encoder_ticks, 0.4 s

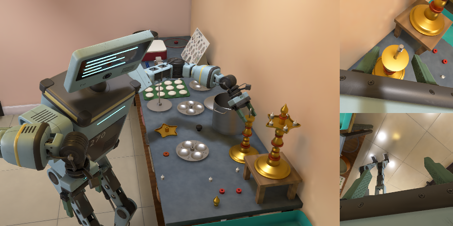R joints 16 122 21 118 124 -85 35, 373 -374 382, 0 0 -100, 0 -100 0, 110. L joints 60 85 -37 90 -83 43 -17, 559 561 246, 71 -17 -68, -25 -97 -2, 68. Torso joints 435. Base. Camera 994 -837 1169, -46 71 -54, 84 55 0
2235,3436,2284,3393,3454,1081,2442,110,2726,3013,1625,3069,1105,2538,1856,68,435,0,0,2048

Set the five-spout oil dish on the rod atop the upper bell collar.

2231,3437,2284,3393,3453,1083,2442,110,2748,3188,1519,3165,1305,2463,1753,40,436,0,0,2048
